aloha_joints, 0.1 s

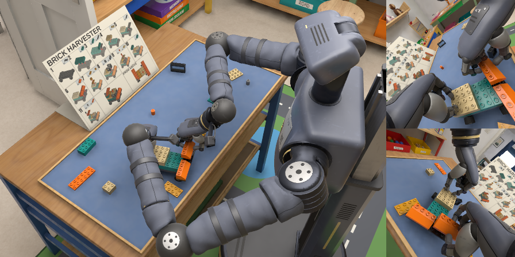R joints 81 18 -92 127 45 -102 104, 408 6 825, -1 0 -100, 100 0 -1, 16, tips 17 25 107, 17 68 108, 6 45 63, -10 43 56, -22 42 51. L joints 69 35 -67 97 88 -67 -24, 522 51 838, 1 0 -100, -18 98 0, 7, tips 15 -31 125, 16 -63 126, 7 -44 74, -10 -41 66, -21 -39 59. Torso joints 565. Base. Camera 191 772 1859, 17 -63 -76, -97 -25 0
[1.203, 0.616, -1.177, 1.696, 1.537, -1.174, -0.425, 0.08, 0.015, -0.031, 0.125, 0.016, -0.063, 0.126, 0.007, -0.044, 0.074, -0.010, -0.041, 0.066, -0.021, -0.039, 0.059, 1.415, 0.318, -1.610, 2.210, 0.784, -1.774, 1.823, 0.16, 0.017, 0.025, 0.107, 0.017, 0.068, 0.108, 0.006, 0.045, 0.063, -0.010, 0.043, 0.056, -0.022, 0.042, 0.051, 0.565, 0.000, 0.000, 0.000]

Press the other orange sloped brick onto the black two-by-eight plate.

[1.193, 0.617, -1.180, 1.690, 1.538, -1.168, -0.434, 0.11, 0.015, -0.027, 0.125, 0.015, -0.063, 0.125, 0.007, -0.044, 0.074, -0.010, -0.041, 0.066, -0.021, -0.039, 0.059, 1.403, 0.333, -1.608, 2.214, 0.781, -1.755, 1.821, 0.00, 0.017, 0.032, 0.104, 0.018, 0.062, 0.106, 0.006, 0.045, 0.063, -0.010, 0.043, 0.055, -0.021, 0.041, 0.052, 0.564, 0.000, 0.000, 0.000]
